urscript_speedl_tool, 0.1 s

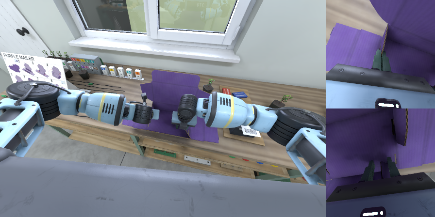R 101 531 289, 3 100 9, 99 -1 -17, 36. L -69 520 374, 6 81 59, 99 0 -10, 2. Base. Head 5 52. Camera 562, 0 78 62, 100 0 0

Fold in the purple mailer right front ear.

speedl(in_tool([0.017, 0.067, -0.012, 0.00, 0.45, 0.01]), a=5) # right
rq_move(78) # right
speedl(in_tool([0.000, 0.000, 0.000, 0.00, 0.00, 0.00]), a=5) # left
rq_move(255) # left
set_base([0.000, 0.000, 0.00])
set_head([0.00, 0.00])
